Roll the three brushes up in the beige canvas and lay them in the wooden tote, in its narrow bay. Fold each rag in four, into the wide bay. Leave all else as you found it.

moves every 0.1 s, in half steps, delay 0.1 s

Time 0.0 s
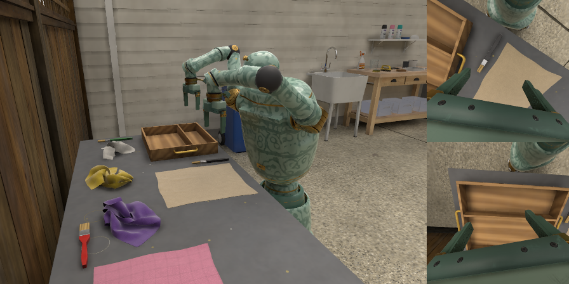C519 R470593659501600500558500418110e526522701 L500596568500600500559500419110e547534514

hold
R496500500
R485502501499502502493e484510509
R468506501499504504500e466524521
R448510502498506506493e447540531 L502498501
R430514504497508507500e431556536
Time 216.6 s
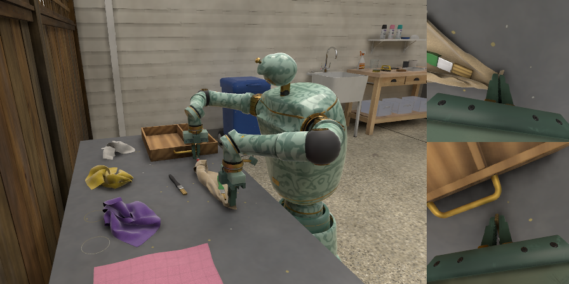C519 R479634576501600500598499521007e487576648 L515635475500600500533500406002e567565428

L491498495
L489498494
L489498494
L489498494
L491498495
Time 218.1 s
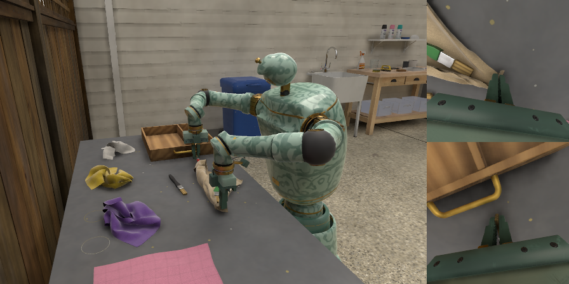C519 R479634576501600500598499521007e487576648 L507635470500600500533500406002e566565429

L502500488
L504498489
L504498489
L504498489
L505500487
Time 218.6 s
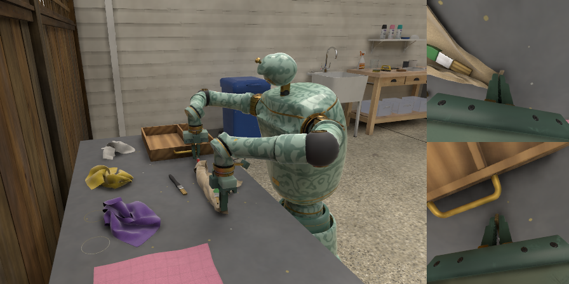C519 R479634576501600500598499521007e487576648 L508635467500600500533500406002e567566428

L504500489
L504498489
L504498489
L502498488
L502500488
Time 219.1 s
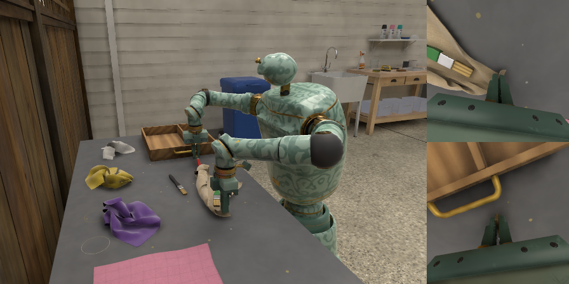C519 R479634577501600500598499521007e487576648 L509635464500600500533500406002e570566427

L504498489
L504498489
L504498489
L504500489
L504500489
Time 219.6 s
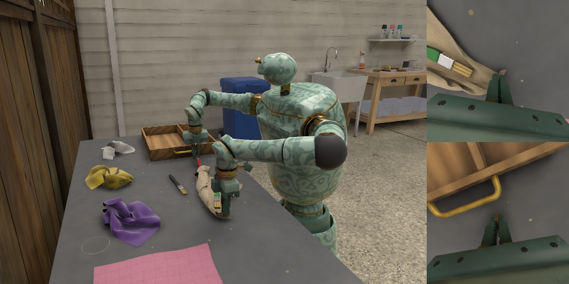C519 R479634577501600500598499521007e487576648 L510635461500600500533500406002e572567426

L502498488
L502498488
L504498489
L504500491
L503498493
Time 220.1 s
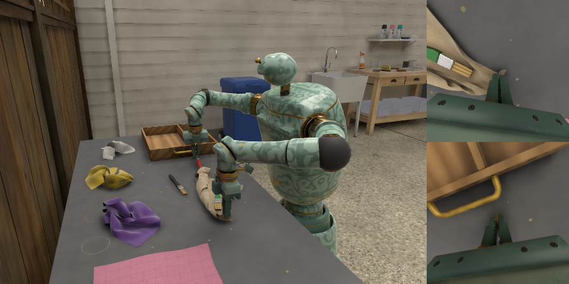C519 R479634577501600500598499521007e487576648 L510635457500600500533500406002e574568425

hold
hold
hold
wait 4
L504498495
R500496500 L507498488
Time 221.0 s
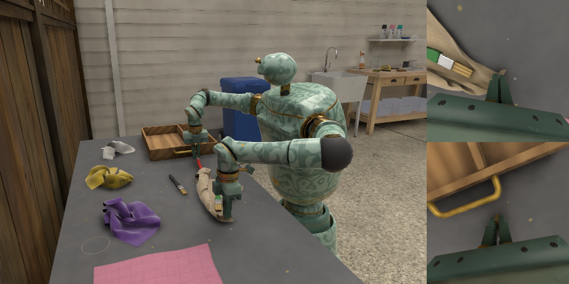C519 R479634577501600500598499521007e487576648 L511635456500600500533500406002e574568425

R500494500 L508500478
R502492501 L511500470
R502494501 L513500466
R502494501 L513500466
R500494500 L510500474
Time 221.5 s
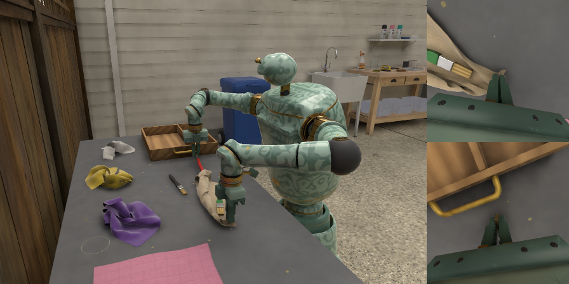C519 R479633577501600500598499521007e487576648 L513635449500600500533500406002e580569423

L507500481
L504498491
R502498501
hold
hold
R500498500
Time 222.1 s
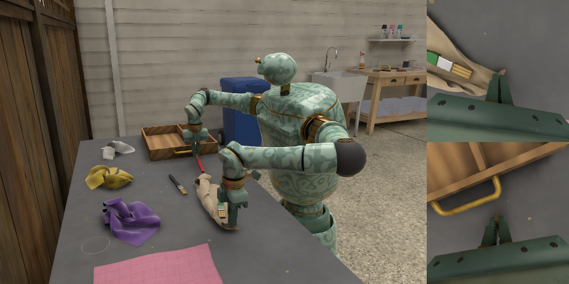C519 R479632577501600500598499521007e487575648 L514635446500600500533500406002e582570423

R496498499499498504500
R493498497498498506500
R491500496497498507500
R489500496498498510500
R487498495498498510500
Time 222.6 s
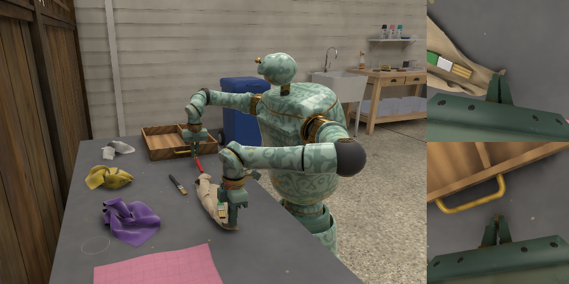C519 R477632576496600499597504522007e487576648 L514635446500600500533500406002e582570423

R487498495496498509500
R487498495496498509500
R486498497496498509500
R487498495496498509500
R489498496496498509500
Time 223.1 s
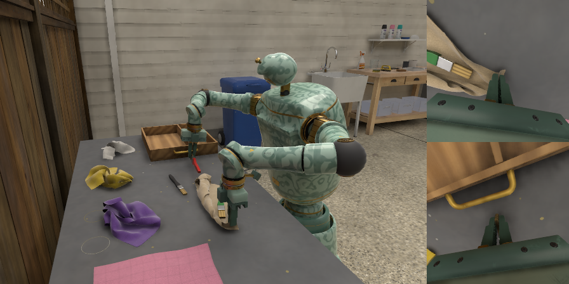C519 R473632575488599496596513524007e487577649 L514635446500600500533500406002e582570423

R489498496499496508500
R489498496499496508500
R489498496496498509500
R489498496496498509500
R487498495496498509500
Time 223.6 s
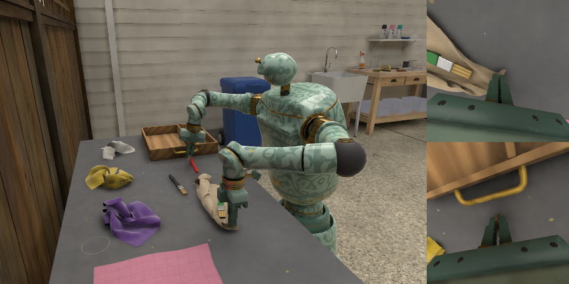C519 R470632573480598494594521526007e487578649 L514635446500600500533500406002e582570423

R487498495498498510500
R487498495498498510500
R489498496496498509500
R489498496496498511500
R487500495497498514500
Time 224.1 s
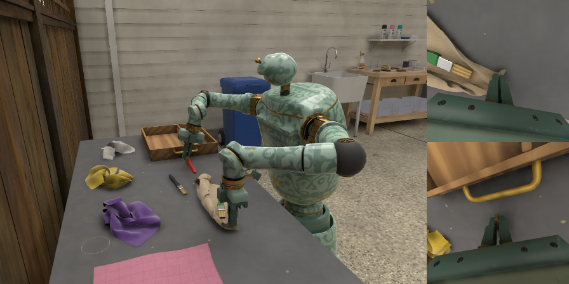C519 R466632572471595490591530527007e487579649 L514635446500600500533500406002e582570423

R487500495496496516500
R487500495494496515500
R488502498494498517500
R488506498494498521500
R489506496493498523500
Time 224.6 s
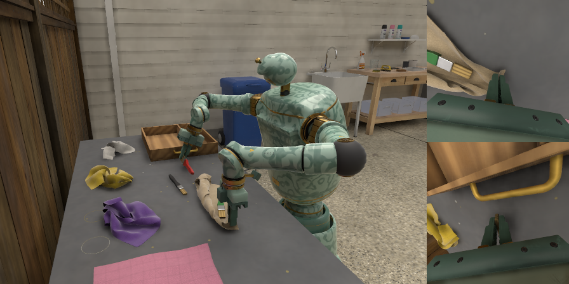C519 R463632570457589485585545527007e488582651 L514635446500600500533500406002e582570423

R491506496493498523500
R490504498493498525500
R493504497493498523500
R493504497494498521500
R494504498496498518500
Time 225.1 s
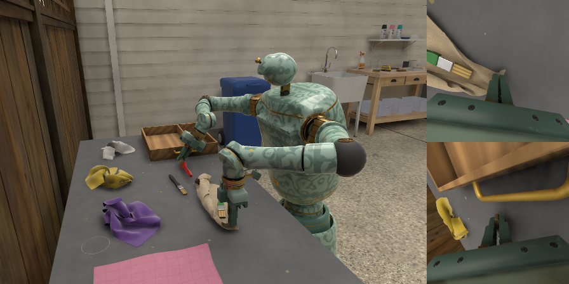C519 R460634569442579480574562526007e489586653 L514635446500600500533500406002e582570423

R498502499498500512500
hold
R500500500
hold
hold
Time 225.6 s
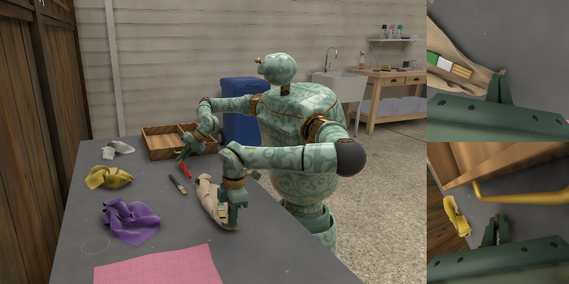C519 R459635569436574478570567525007e490589653 L514635446500600500533500406002e582570423

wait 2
R502502501
R502504501
R500504500
R500502500
R502504501
R502504501
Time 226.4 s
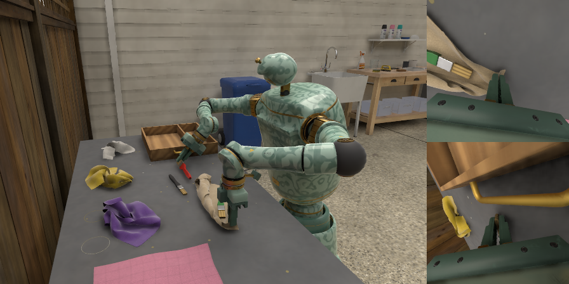C519 R459636569436574478570567525007e490589653 L514635446500600500533500406002e582570423

R500504500
R502498501
R502498501
hold
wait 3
R500496500
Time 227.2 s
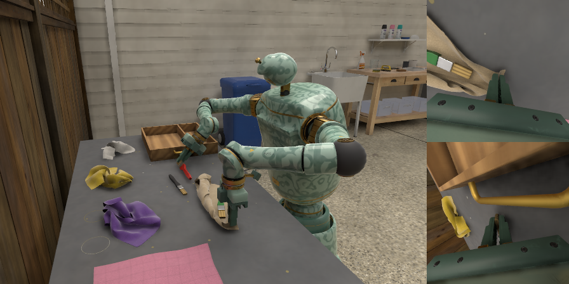C519 R459636569436574478570567525007e490589653 L514635446500600500533500406002e582570423

hold
hold
hold
R502494501500500500506
R504488501500500500513
R509482504
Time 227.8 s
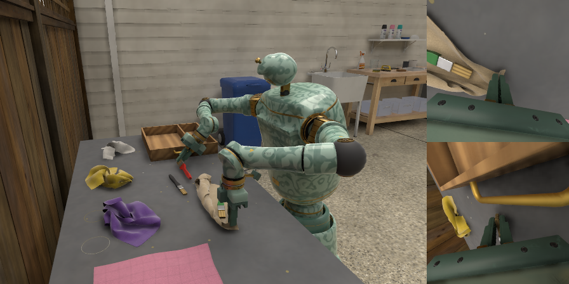C519 R460635569436574478570567525020e490589653 L514635446500600500533500406002e582570423

R515478506
R519476505
R519474505500500500503
R519474505
R519476507
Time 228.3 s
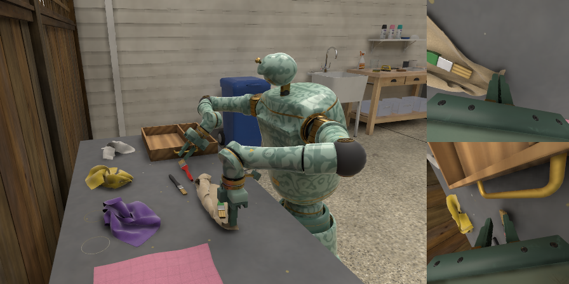C519 R463629570436574478570567525023e490586654 L514635446500600500533500406002e582570423

R517480506
R511484504
R508490501
hold
hold
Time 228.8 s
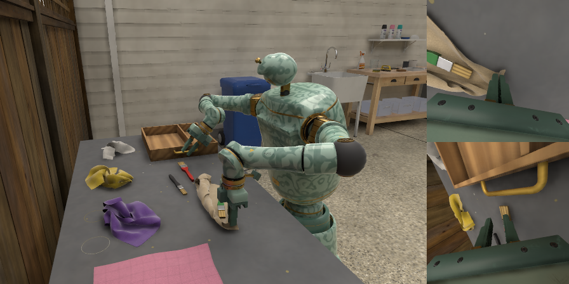C519 R467625572436574478570567525023e491584655 L514635446500600500533500406002e582570423

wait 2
L499498502 B500501500
L499498504 B499502500
L498500506 B499503500
L497500507 B499504500
L494500511 B499505500
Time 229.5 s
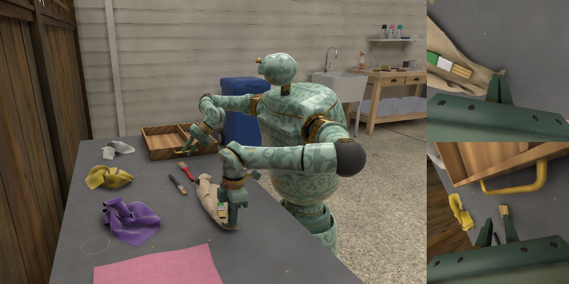C519 R467625571436574478570567525023e491584654 L514635446500600500533500406002e582570423

R500500500 L494498511 B498506500
L493498512 B498507500
L492498514 B498508500
L490500515 B498509500
L489500517 B497510500
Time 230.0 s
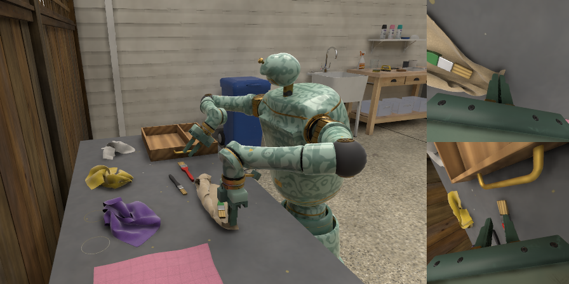C519 R469625568436574478570567525023e493584652 L514635446500600499533500406002e581569420

L489498517 B497511500
L488498519 B497512500
L486498520 B497512500
L485500522 B496513500
L486498525 B496514500
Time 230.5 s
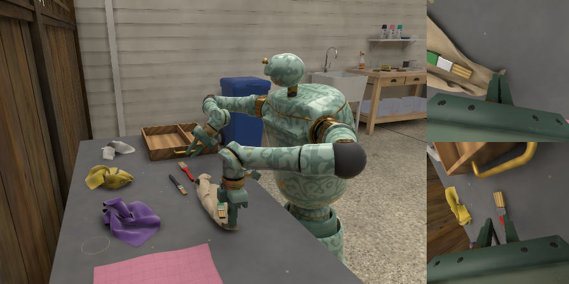C519 R472626563436574478570567525023e497584645 L514635446500600500533500406002e579568416

L486498525 B496514500
L484498524 B496515500
L484498526 B496515500
L483498528 B495516500
L481500527 B495516500
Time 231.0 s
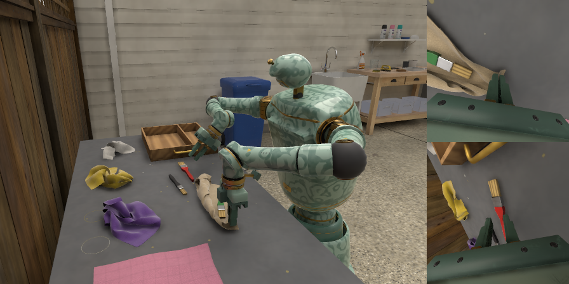C519 R477626557436574478570567525023e501584640 L514635446500600499533499406002e577567413

L483500528 B495517500
L483500528 B496517500
L482498530 B496517500
L480498529 B495517500
L480498529 B495517500
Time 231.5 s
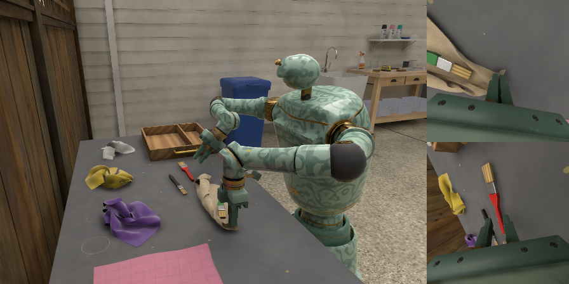C519 R482626549436574478570567525023e506584633 L514635446500600499533499406002e575566409

L482498530 B495517500
L480500529 B495517500
L480500529 B495517500
L483498528 B496517500
L483498528 B496517500
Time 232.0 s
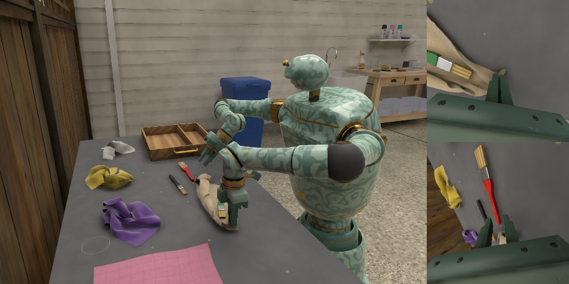C519 R488626541436574478570567525023e512584624 L514635446500600499533499406002e573566406

L482498530 B495517500
L483498528 B495516500
L483498528 B496516500
L484500526 B496515500
L484500524 B496514500
